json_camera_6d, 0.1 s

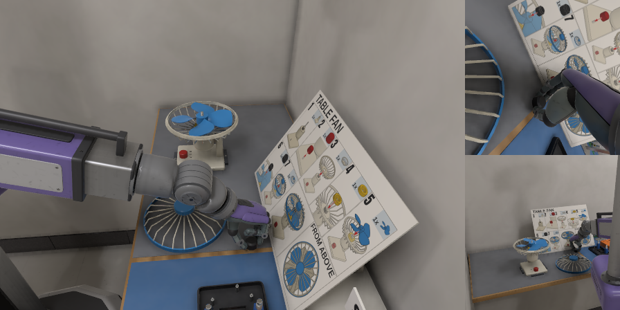R 42 195 696, 12 91 41, 87 -29 40, 21, tips 15 30 121, 24 65 123, 6 65 122, -8 29 70, -16 30 60. Camera 596, 1 -79 -61
{"arm": {"position": [0.042, 0.195, 0.696], "rotation": [-0.476, -0.310, 0.823, 0.871, -0.291, 0.395], "gripper": 0.021, "thumb": [0.015, 0.030, 0.121], "index": [0.024, 0.065, 0.123], "middle": [0.006, 0.065, 0.122], "ring": [-0.008, 0.029, 0.070], "little": [-0.016, 0.030, 0.060]}}

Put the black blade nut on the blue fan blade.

{"arm": {"position": [0.041, 0.170, 0.682], "rotation": [-0.487, -0.306, 0.818, 0.865, -0.297, 0.404], "gripper": 0.006, "thumb": [0.016, 0.043, 0.117], "index": [0.023, 0.057, 0.121], "middle": [0.006, 0.060, 0.120], "ring": [-0.008, 0.028, 0.066], "little": [-0.016, 0.031, 0.059]}}
